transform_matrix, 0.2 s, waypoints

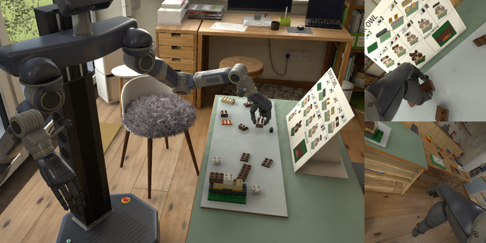R 335 -328 895, 0 0 -100, 100 1 0, 96, tips 15 -12 123, 21 106 124, 4 106 125, -13 107 122, -28 104 102. L 494 513 818, 1 0 -100, -90 -43 -1, 15, tips 15 -25 124, 16 -66 125, 6 -44 68, -10 -40 60, -21 -39 55. Base. Camera 1083 -692 1601, -56 65 -51, 76 65 0
right matrix: -0.007 1.000 -0.002 0.335 1.000 0.007 -0.002 -0.328 -0.002 -0.002 -1.000 0.895; gripper: 0.096; thumb: 0.015 -0.012 0.123; index: 0.021 0.106 0.124; middle: 0.004 0.106 0.125; ring: -0.013 0.107 0.122; little: -0.028 0.104 0.102
left matrix: 0.432 -0.902 0.006 0.494 -0.902 -0.432 0.003 0.513 0.000 -0.006 -1.000 0.818; gripper: 0.015; thumb: 0.015 -0.025 0.124; index: 0.016 -0.066 0.125; middle: 0.006 -0.044 0.068; ring: -0.010 -0.040 0.060; little: -0.021 -0.039 0.055
base: 0.000 0.000 0.000

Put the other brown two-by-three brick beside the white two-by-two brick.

right matrix: -0.007 1.000 -0.002 0.335 1.000 0.007 -0.001 -0.329 -0.001 -0.002 -1.000 0.895
left matrix: 0.286 -0.958 0.005 0.511 -0.958 -0.286 0.003 0.466 -0.001 -0.005 -1.000 0.835; gripper: 0.000; thumb: 0.017 -0.042 0.120; index: 0.017 -0.051 0.120; middle: 0.006 -0.044 0.066; ring: -0.010 -0.040 0.058; little: -0.021 -0.039 0.053
